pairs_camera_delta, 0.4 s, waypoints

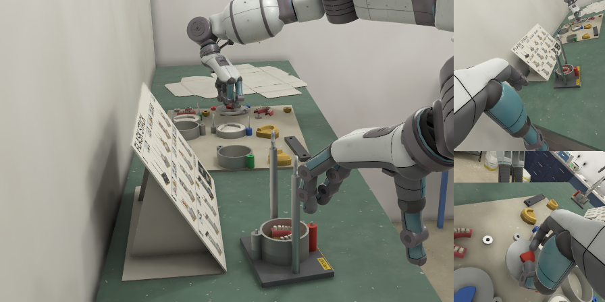R 9 -135 1907, 4 94 35, 49 28 -83, 13, tips 25 34 134, 26 80 136, 8 55 79. L 168 87 751, 0 83 56, 70 40 -60, 119, tips 22 14 152, 30 -130 154, 6 -130 154. Base. Camera 620, -4 -93 -36

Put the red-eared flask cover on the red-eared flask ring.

R: position x=+1 y=-30 z=-28 rotation rx=+0.1 ry=+0.5 rz=+0.1 grip=-13 thumb thumb_x=+0 thumb_y=+11 thumb_z=-5 index index_x=+2 index_y=-12 index_z=-6 middle middle_x=+0 middle_y=+0 middle_z=+0 | L: position x=+0 y=+0 z=+0 rotation rx=-0.2 ry=-0.2 rz=-0.1 | base forward=+0 left=+0 turn_left=+0.0
